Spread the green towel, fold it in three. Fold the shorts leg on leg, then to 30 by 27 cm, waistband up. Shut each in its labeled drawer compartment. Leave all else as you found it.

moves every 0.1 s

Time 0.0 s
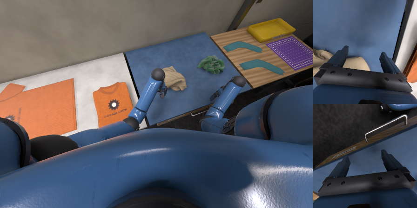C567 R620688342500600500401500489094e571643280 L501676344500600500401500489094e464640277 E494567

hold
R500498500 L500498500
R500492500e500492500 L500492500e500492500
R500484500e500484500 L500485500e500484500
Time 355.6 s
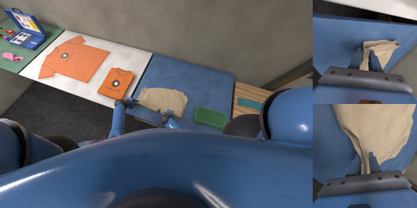C567 R532727323530584545527447580026e563648241 L453727350538582542527447580026e443649252 E494567

hold
R500499498499500500500 L500500499
R498500493497500501500 L498500494497500501500
R496500488494500502500 L495499488494500503500
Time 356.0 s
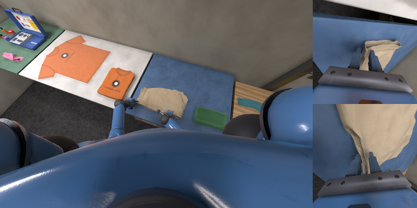C567 R532727321529586543528450582026e564648241 L452727348537584539527450582026e443649252 E494567

R494496482492499503500 L492496482492499504500
R493492478491499504500 L492492478491499503500
R495486484491500503500 L495485485491500503500
R498480495492500502500 L499480495492500503500
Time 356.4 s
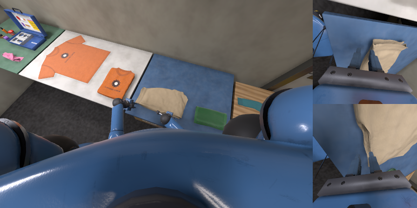C567 R529722315525592531529462588026e566647239 L449722342533590528529462588026e443649249 E494567

R500477501492500502500 L500477502493500502500
R501476504493498502530 L501477503493498502530
R501478507493492500500 L503480501493493501500
R501480509493487499500 L504483500493487499500
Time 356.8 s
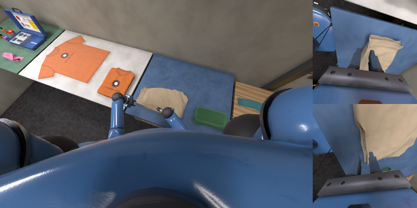C567 R530712316522595522522473594026e564647238 L450713341529593521522472594026e443649250 E494567

R502481512494485498500 L507485498494485498500
R502481515494485498500 L510486497494485499500
R501482519494485498500 L513488496493484499500
R501483522494484498500 L515488495493484499500
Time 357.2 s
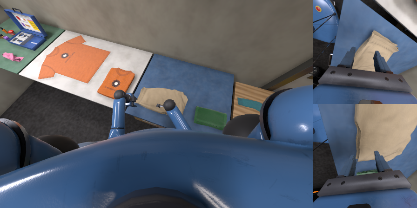C567 R530704324519596518498482598056e559648243 L455707341526595518498482598056e444649250 E494567

R501484524494484498500 L516489495494485499500
R501485525494485498500 L517490494494485498500
R500487525493485498500 L518491493493484498500
R500489525493484498500 L519492493493484499500
